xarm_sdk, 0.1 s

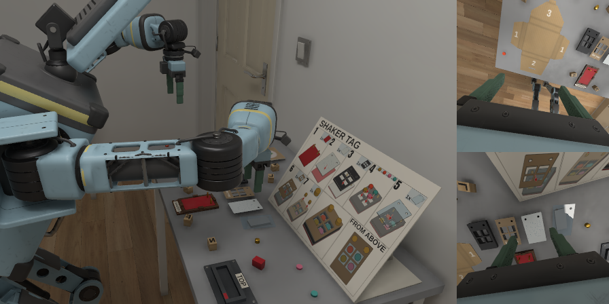R 595 -124 91, 0 1 -100, -7 -100 -1, 66. L 468 243 256, 0 0 -100, 0 -100 0, 110. Base. Camera 157 -934 622, 36 83 -43, 92 -39 4
right.set_servo_cartesian([594.6, -123.6, 91.2, -179.7, 0.3, -4.2])
right.set_gripper_position(513)
left.set_servo_cartesian([467.6, 242.6, 255.5, -180.0, 0.0, 0.1])
left.set_gripper_position(850)
base.move(0.0, 0.0, 0.0)

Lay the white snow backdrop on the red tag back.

right.set_servo_cartesian([602.3, -123.0, 65.2, -179.6, -0.2, -4.3])
left.set_servo_cartesian([467.4, 242.6, 255.7, -180.0, 0.0, 0.1])
